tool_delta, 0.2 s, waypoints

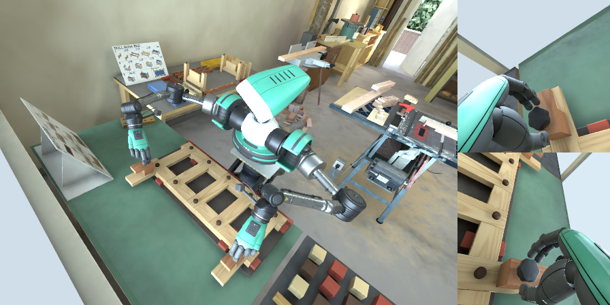R -263 712 722, -1 100 0, 48 1 -88, 42, tips 14 18 124, 24 75 125, 7 75 126, -10 40 65, -21 38 59. L 154 711 346, 0 100 -1, 53 0 85, 42, tips 15 -18 125, 24 -75 125, 6 -75 126, -10 -41 64, -22 -40 58. Base. Camera 849, 11 65 75, 99 -16 0

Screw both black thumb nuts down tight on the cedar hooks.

R500502500499501447494t501504500i500497500m500495500r500500500l500500500 L500500501499499448494t500496500i500504500m500505500r500501502l500500502 B500500500
